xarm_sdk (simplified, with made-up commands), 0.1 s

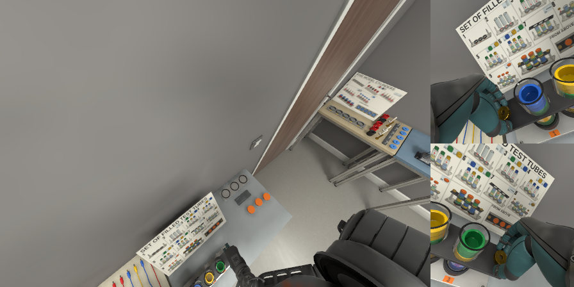R 117 -63 106, 0 -1 -100, 99 -15 0, 29, tips 13 24 125, 24 67 126, 6 69 125, -10 40 59. L 108 204 107, 0 -1 -100, -99 -16 1, 28, tips 15 -25 125, 23 -68 126, 6 -68 126, -10 -40 59. Base. Camera 217 -43 1057, 45 -34 -83, -60 -80 0
right.set_servo_cartesian([116.8, -62.9, 106.4, 179.9, 0.4, 81.6])
right.set_gripper_position(256)
right.move_thumb(13.5, 24.3, 124.7)
right.move_index(24.0, 67.5, 125.6)
right.move_middle(6.3, 69.0, 125.4)
right.move_ring(-9.9, 40.1, 58.6)
left.set_servo_cartesian([108.4, 204.0, 106.8, 179.7, -0.3, -81.0])
left.set_gripper_position(251)
left.move_thumb(15.1, -24.8, 124.5)
left.move_index(23.2, -67.9, 125.6)
left.move_middle(5.6, -68.3, 125.5)
left.move_ring(-10.2, -39.8, 59.3)
base.move(0.0, 0.0, 0.0)

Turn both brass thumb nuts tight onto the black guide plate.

right.set_servo_cartesian([116.7, -62.2, 106.5, 180.1, -0.1, 111.1])
right.set_gripper_position(153)
right.move_thumb(15.4, 31.5, 124.7)
right.move_index(23.9, 61.3, 125.6)
right.move_middle(6.3, 64.0, 125.4)
right.move_ring(-9.9, 40.1, 66.3)
left.set_servo_cartesian([109.9, 204.2, 106.9, 179.8, 0.1, -51.4])
left.set_gripper_position(161)
left.move_thumb(15.1, -30.7, 124.5)
left.move_index(24.2, -62.7, 125.6)
left.move_middle(6.6, -63.3, 125.6)
left.move_ring(-10.2, -39.8, 65.9)
base.move(-0.1, 0.0, 0.0)
